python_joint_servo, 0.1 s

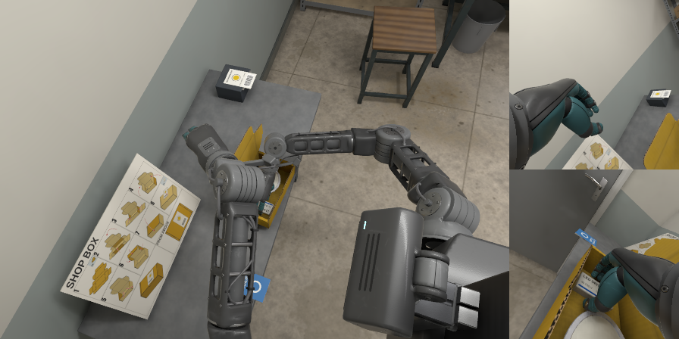R joints 31 54 -37 90 106 -70 -73, 506 -260 825, 3 21 -98, 10 97 21, 49, tips 15 16 124, 21 79 126, 4 81 125, -12 79 122. L joints 104 0 -72 73 58 -63 43, 596 -203 1267, 36 -25 -90, -73 52 -44, 22, tips 15 -28 124, 21 -65 125, 4 -65 125, -12 -65 121. Torso joints 299. Base. Camera 300 132 1973, 22 -40 -89, -94 -34 -8
right.servo_j([0.539, 0.948, -0.637, 1.575, 1.845, -1.222, -1.266])
right.gripper.move(0.049)
right.move_thumb(0.015, 0.016, 0.124)
right.move_index(0.021, 0.079, 0.126)
right.move_middle(0.004, 0.081, 0.125)
right.move_ring(-0.012, 0.079, 0.122)
left.servo_j([1.823, 0.007, -1.250, 1.270, 1.005, -1.094, 0.757])
left.gripper.move(0.022)
left.move_thumb(0.015, -0.028, 0.124)
left.move_index(0.021, -0.065, 0.125)
left.move_middle(0.004, -0.065, 0.125)
left.move_ring(-0.012, -0.065, 0.121)
torso.move(0.299)
base.move(0.000, 0.000, 0.000)

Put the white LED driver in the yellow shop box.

right.servo_j([0.571, 0.976, -0.615, 1.618, 1.860, -1.258, -1.211])
right.gripper.move(0.050)
right.move_middle(0.004, 0.082, 0.125)
left.servo_j([1.823, 0.006, -1.250, 1.268, 1.005, -1.093, 0.757])
left.move_ring(-0.012, -0.066, 0.122)
